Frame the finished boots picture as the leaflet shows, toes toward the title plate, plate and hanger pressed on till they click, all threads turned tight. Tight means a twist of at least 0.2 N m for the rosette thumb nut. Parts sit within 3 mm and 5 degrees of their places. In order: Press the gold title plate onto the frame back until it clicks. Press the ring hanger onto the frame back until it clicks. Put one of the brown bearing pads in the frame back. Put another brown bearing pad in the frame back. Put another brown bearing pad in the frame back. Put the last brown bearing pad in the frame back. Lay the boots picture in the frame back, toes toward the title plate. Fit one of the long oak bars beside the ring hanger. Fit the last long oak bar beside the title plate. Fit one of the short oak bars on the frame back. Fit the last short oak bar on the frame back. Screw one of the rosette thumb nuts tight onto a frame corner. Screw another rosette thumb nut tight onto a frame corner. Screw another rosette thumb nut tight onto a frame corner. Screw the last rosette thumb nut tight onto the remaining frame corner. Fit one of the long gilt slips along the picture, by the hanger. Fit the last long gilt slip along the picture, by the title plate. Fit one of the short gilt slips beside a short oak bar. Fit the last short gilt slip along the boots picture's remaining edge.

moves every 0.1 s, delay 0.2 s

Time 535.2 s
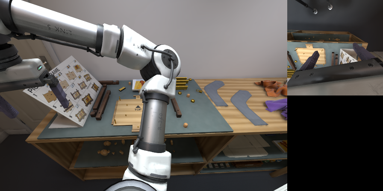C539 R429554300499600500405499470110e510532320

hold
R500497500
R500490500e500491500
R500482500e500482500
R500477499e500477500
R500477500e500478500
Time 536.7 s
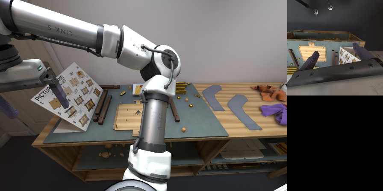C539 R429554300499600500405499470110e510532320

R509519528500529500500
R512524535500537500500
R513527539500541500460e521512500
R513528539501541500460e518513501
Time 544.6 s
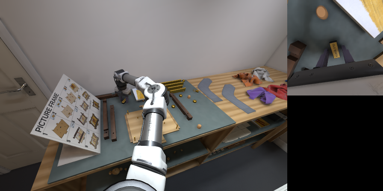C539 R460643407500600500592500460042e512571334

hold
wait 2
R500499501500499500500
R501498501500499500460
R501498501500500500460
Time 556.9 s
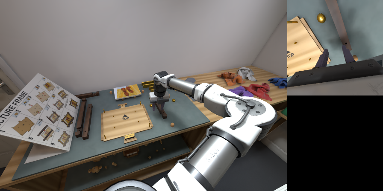C539 R524629374500600499600500505044e565556296

R527500526500532499500
R520500518501523499500
R510500510501512499500
hold
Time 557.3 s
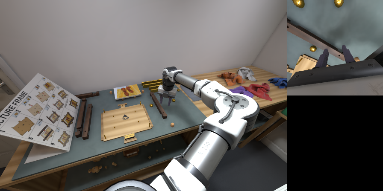C539 R537629386499600498588500453044e561558301

hold
hold
hold
B503496500
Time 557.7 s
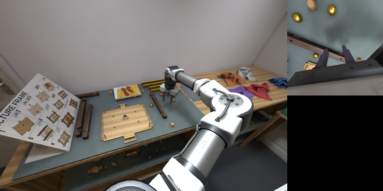C539 R540629389500600499583500444044e561558302

B508490500
B514483500
B520476500
B525470500
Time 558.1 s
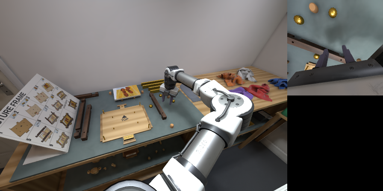C539 R540629389500600499583499444044e560558302

B528465500
B531461500
B533459501
B534458501
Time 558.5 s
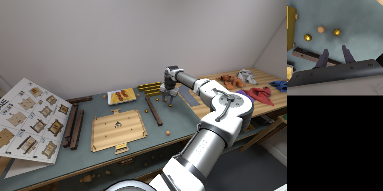C539 R540629389500600499583499444044e559558300

B533459500
R500499500 B532461500
B529464500
B526468500
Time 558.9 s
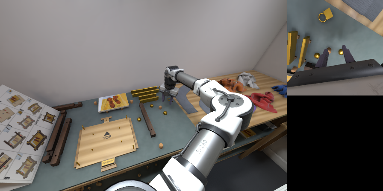C540 R539629389500600499583499444044e559558300

B521474500
B516480500
B510487500
hold
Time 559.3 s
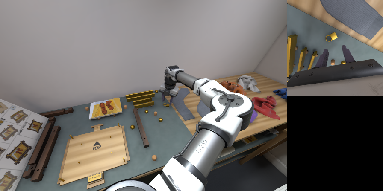C540 R539629389500600499583499444044e560558301

hold
hold
hold
hold
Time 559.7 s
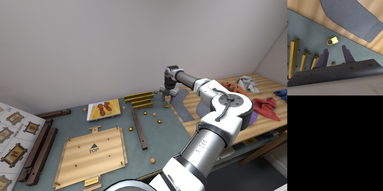C540 R539629389500600499583499444044e560558302

hold
hold
R500501500500507500500
R501503501500515500500
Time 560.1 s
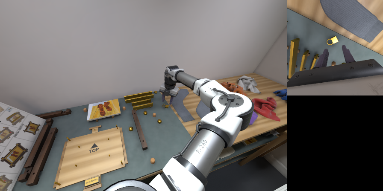C539 R539629389500600499583499444044e561558302

R502504502500524500500
R502505503500530499500
R502506503501534499500
R502506503501534499500
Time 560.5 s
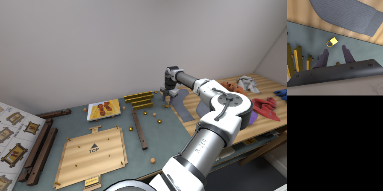C539 R540630389500600499570499429044e560558303

R503506502501534500500
R503505503501534500500
R503506502500534500500
R502506502500534499500
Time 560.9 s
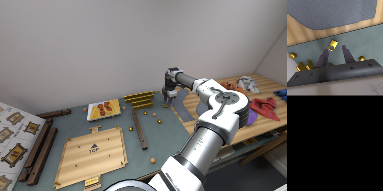C539 R541632390500600500529500404044e559557304

R502507502500534499500
R502508502500532499500
R501513501500520500500
R501517501
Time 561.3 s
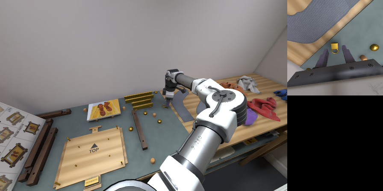C539 R542635391500600500474500403044e558556305

R501517500500501500500
R500512500
R499506500
hold
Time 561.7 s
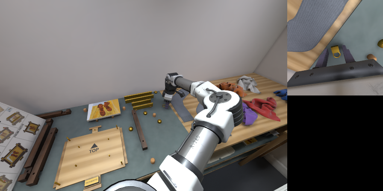C539 R542641392500600500462500407044e558559306

hold
R500500500500500500460
R500500500500500500460
R500500500500500500460
R500500500500500500466
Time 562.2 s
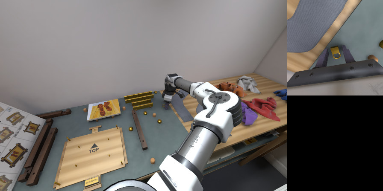C539 R542642392500600500462500407042e558560306

hold
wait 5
R500492500
R498484499
R490477496500498500500
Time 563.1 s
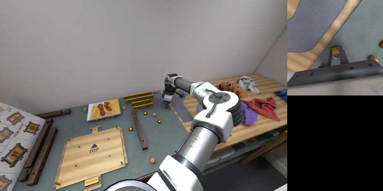C539 R542642392500600500462500407023e558560306

R482476492500493500500
R479481491500480500500
R480488491500466500500
R479494491499459501500
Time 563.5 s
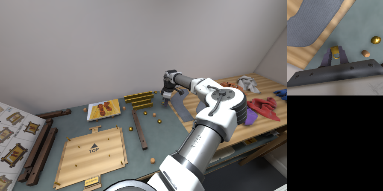C539 R538634390500600500466500406023e557554304

R476496490499458501500
R473498489500458500500
R471499488500458500500
R469499487500458501500
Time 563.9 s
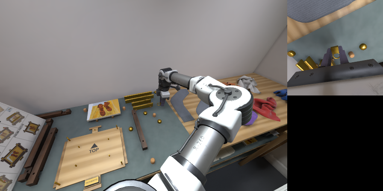C539 R529631386500600500519500402023e558553303

R468500486499458501500
R468500486499458501500
R469500487500458500500
R469499487500458500500
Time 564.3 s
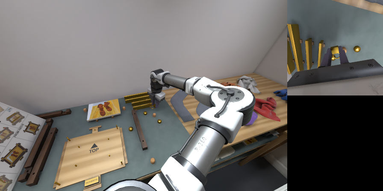C539 R516631381500600500572500431023e558553303

R468500487500458501500
R468500487499458501500
R468500486499458500500
R469500486500458500500
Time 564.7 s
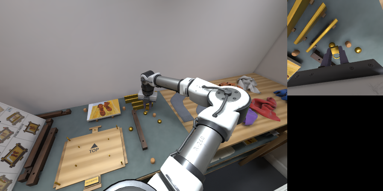C539 R503630375500600500599500485023e557554305

R468500487500458501500
R469500487500458501500
R469499487500458500500
R469500486500458500500
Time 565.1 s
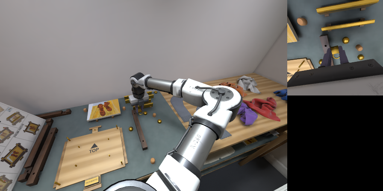C539 R492631370500600500593499538023e555556308

R468500486499458500500
R468500487499458500500
R468500487499458500500
R469500486500458501500
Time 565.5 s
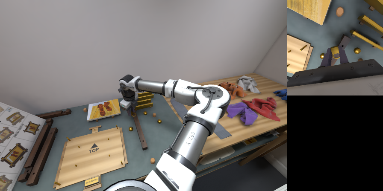C539 R477631364500600500548500588023e550558313

R469500486500458501500
R469499487500458500500
R468500487499458500500
R468500487499457500500
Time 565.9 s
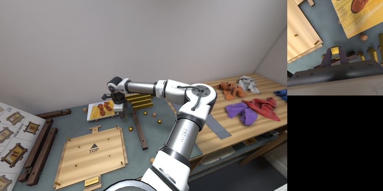C539 R465631359500600500496500600023e544561318

R469500486500457500500
R469500487500458500500
R469500487500458500500
R470500488499458500500
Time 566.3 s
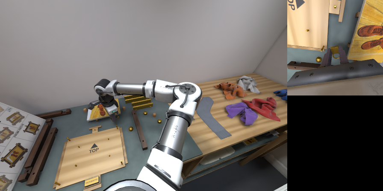C539 R451631352500600500433500574023e536563324

R473501488499458501500
R476502489500458501500
R478503490500459500500
R477504490500467500500
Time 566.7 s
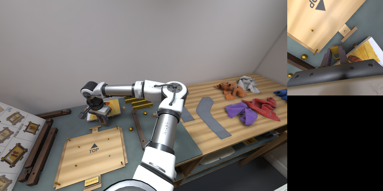C539 R438631347500600500403500523023e526566329

R477507491500477500500
R483511493500487500500
R491513496
R497509498
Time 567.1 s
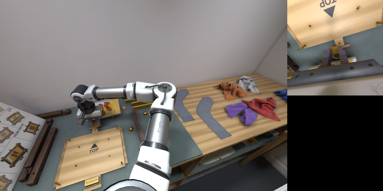C539 R429633343500600500403500475023e518568332

hold
R500500500
hold
R500500500
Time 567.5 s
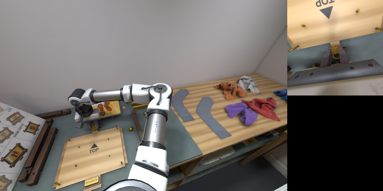C539 R426636342500600500404500471023e516570333

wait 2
R500501499
R499502498
R499504498
R499505499e499507501
R500505500
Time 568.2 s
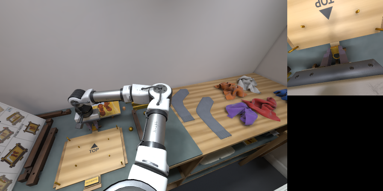C539 R426637342500600500404500471023e516570333

R500505500
R500505500
R500506500
R500506500
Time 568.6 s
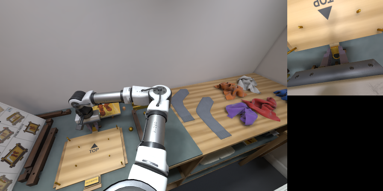C539 R426639341500600500404500471023e516572333

R500505500
R500508500
R500510500
R500512500
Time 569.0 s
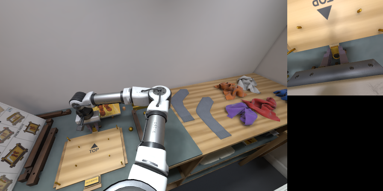C539 R426641342500600500404500471023e515573333

R500513500
R500501501
hold
hold
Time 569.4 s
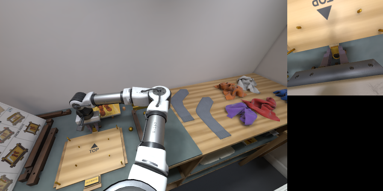C539 R425641342500600500404500471023e515574334

R500501500
hold
hold
R500500500500500500500
hold
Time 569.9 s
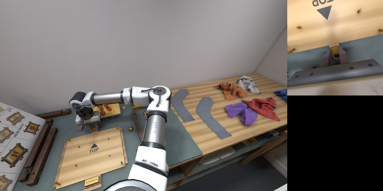C539 R426641341500600500404500471023e516573333

hold
hold
R500500500500500500513
hold
R500501500500500499500
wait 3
